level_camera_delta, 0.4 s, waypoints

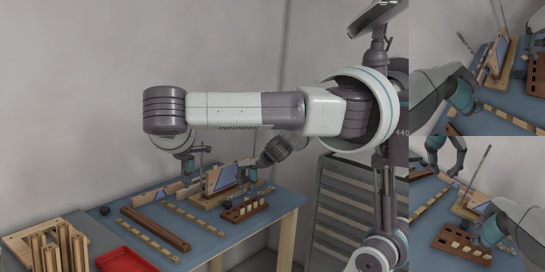R 189 779 1575, -8 100 4, -63 -8 77, 7, tips 21 38 153, 24 78 155, 8 54 93. L -49 736 1544, -1 100 1, 1 1 -100, 31, tips 22 -32 153, 30 -83 154, 6 -84 154. Base. Camera 894, 1 33 94, 100 -3 0

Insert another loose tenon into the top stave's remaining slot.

R494555464502515500499t500501499i500500500m500500499 L500500500500500500501t499499500i500501500m500500500 B500500500
